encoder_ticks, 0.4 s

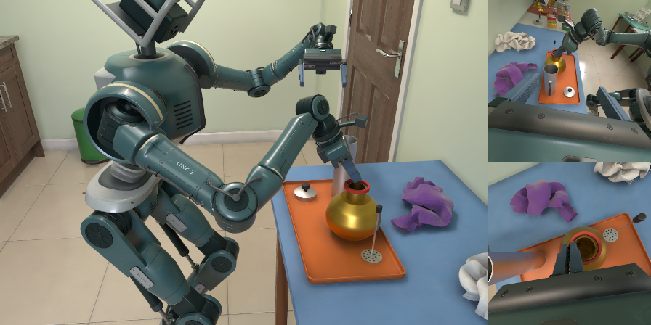R joints 64 21 -55 99 -140 96 50, 567 -71 149, 55 7 -83, 13 -99 0, 4. L joints 53 49 -18 96 -64 89 -41, 468 202 300, 9 -89 -45, -99 -11 1, 110. Torso joints 319. Base. Camera 483 -1000 672, -18 86 -47, 98 20 -2
2781,2288,1418,3172,452,3140,2612,4,2653,2603,1840,3145,1320,3059,1581,110,319,0,0,2048

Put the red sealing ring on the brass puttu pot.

2780,2288,1417,3172,451,3138,2613,16,2653,2602,1840,3144,1320,3059,1582,110,319,0,0,2048
